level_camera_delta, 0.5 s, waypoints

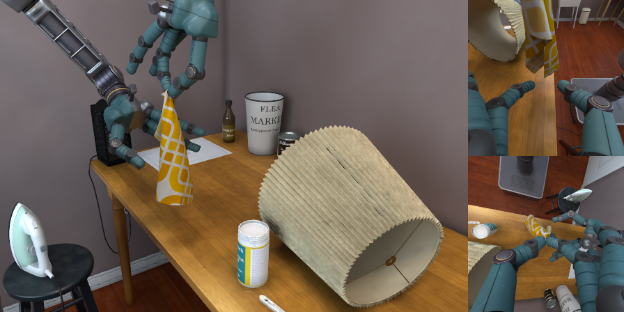R -156 216 991, -33 95 2, -68 -25 69, 0, tips 0 -15 231, 37 125 232, 0 11 233, -37 125 232. L -238 442 1067, 50 51 -70, -82 2 -57, 55, tips 0 43 232, 37 -164 207, 0 -40 235, -37 -164 207. Camera 662, 0 38 92, 100 0 0

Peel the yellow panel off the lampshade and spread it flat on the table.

R500500501500470499500t500523489i500500500m500465481r500500500 L508501480498503501501t500501500i500500500m500500500r500499500
